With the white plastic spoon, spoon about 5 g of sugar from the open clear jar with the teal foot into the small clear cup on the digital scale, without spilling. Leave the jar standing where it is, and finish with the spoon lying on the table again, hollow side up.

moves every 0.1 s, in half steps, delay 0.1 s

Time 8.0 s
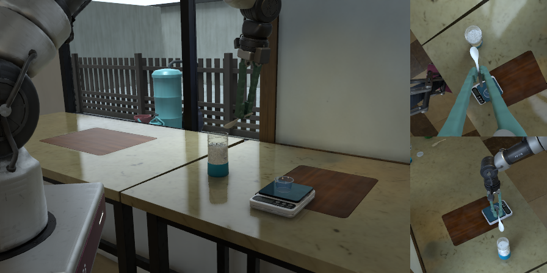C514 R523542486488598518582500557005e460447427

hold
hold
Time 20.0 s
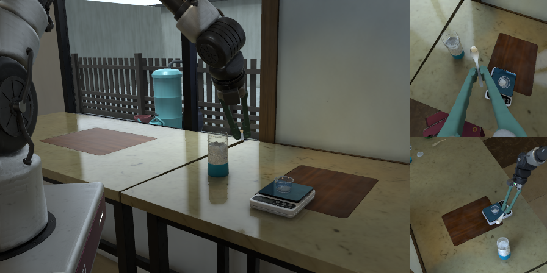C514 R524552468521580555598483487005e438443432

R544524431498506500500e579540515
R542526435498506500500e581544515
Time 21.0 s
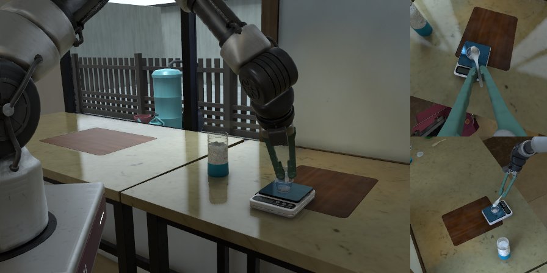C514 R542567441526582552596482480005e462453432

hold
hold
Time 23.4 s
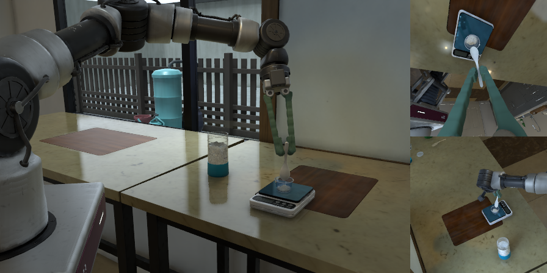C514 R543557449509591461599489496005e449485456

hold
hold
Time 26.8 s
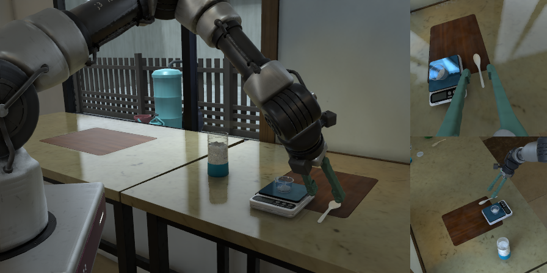C514 R562569435541577548576500436059e472464434

R465410461485500515540e478446474
R467432465485500513527
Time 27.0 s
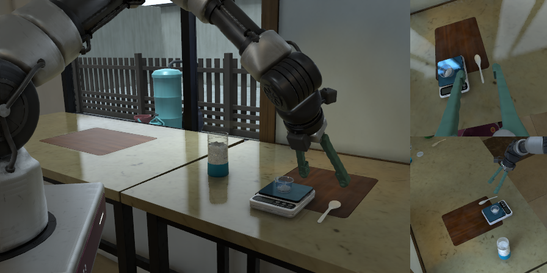C514 R558559431537582544576500435096e466456431

R483468483
R494494496
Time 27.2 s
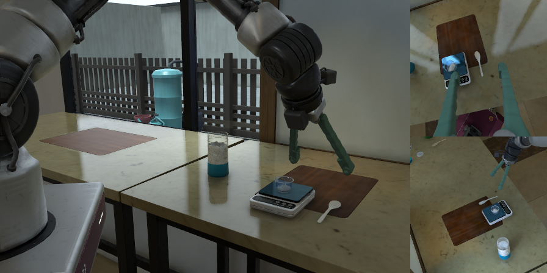C514 R557558429536583542576500435096e464452430

hold
hold
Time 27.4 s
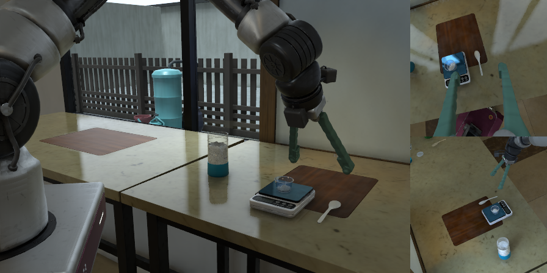C514 R557558429535584542576500435096e464452430

hold
hold
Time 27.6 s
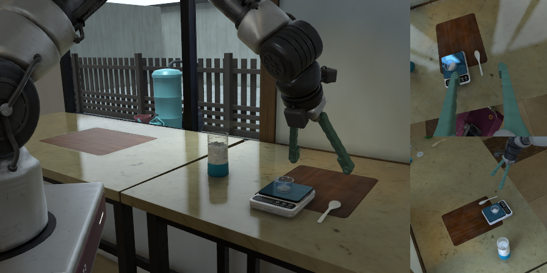C514 R557558429535584542576500435096e464452430

hold
hold
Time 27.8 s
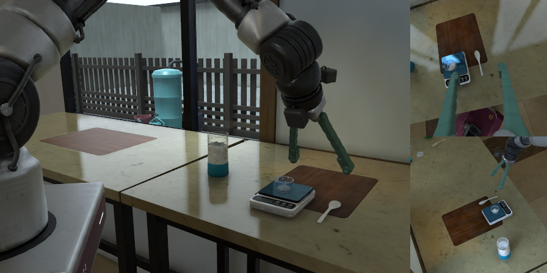C514 R557558429535584542576500435096e464452430

hold
hold
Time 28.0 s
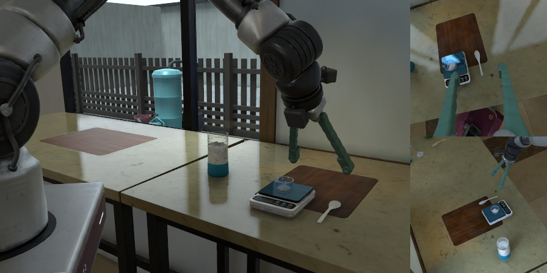C514 R557558429535584542576500435096e464452430

hold
hold
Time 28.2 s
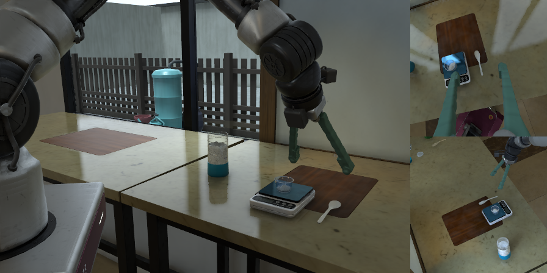C514 R557558429535584542576500435096e464452430

hold
hold
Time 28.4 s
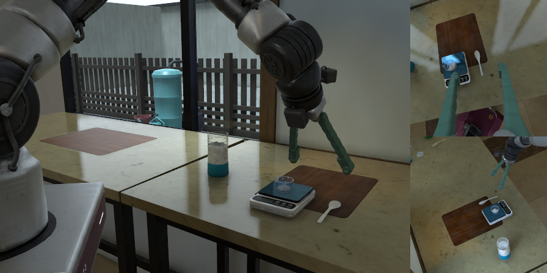C514 R557558429535584542576500435096e464452430

done
